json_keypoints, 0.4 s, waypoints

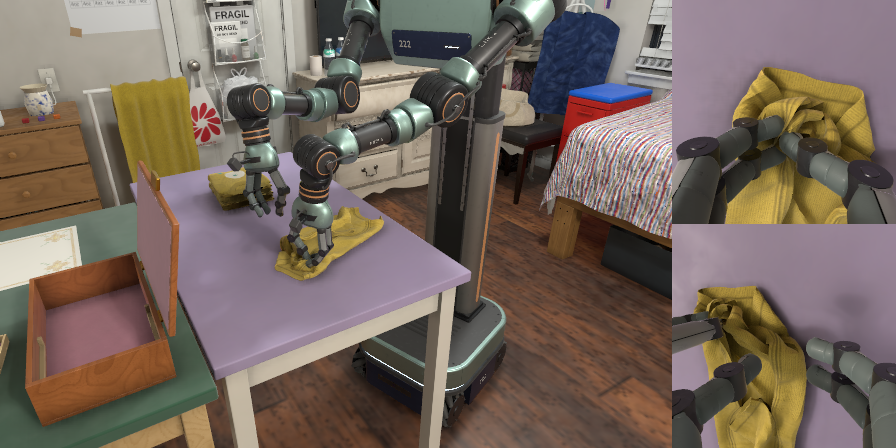R 620 -83 108, 6 23 -97, 9 -97 -22, 33, tips 0 -26 145, 12 25 146, -12 25 147. L 625 35 29, 3 -13 -99, 25 -96 14, 0, tips 0 5 143, 12 -8 145, -12 -5 144. Base. Camera 1228 676 563, -65 -60 -46, -67 74 -3
{"right": {"points": [612.3, -110.3, 224.2, 617.5, -56.8, 113.7, 622.5, -108.5, 101.8], "thumb": [0.0, -25.6, 145.2], "index": [11.5, 24.7, 146.3], "middle": [-11.5, 24.8, 146.7]}, "left": {"points": [620.4, 51.1, 147.9, 627.0, 25.6, 30.4, 622.0, 44.8, 27.7], "thumb": [0.0, 5.4, 142.6], "index": [11.5, -7.7, 145.2], "middle": [-11.5, -5.1, 144.4]}, "base": [0.0, 0.0, 0.000]}

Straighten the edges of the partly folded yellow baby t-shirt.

{"right": {"thumb": [0.0, -25.9, 145.2], "index": [11.5, 24.7, 146.4], "middle": [-11.5, 25.0, 146.5]}, "left": {"points": [620.3, 57.9, 154.6, 626.2, 30.7, 37.5, 621.6, 49.9, 34.5], "thumb": [0.0, -14.3, 130.6], "index": [11.5, 10.1, 136.2], "middle": [-11.5, 10.5, 136.4]}}
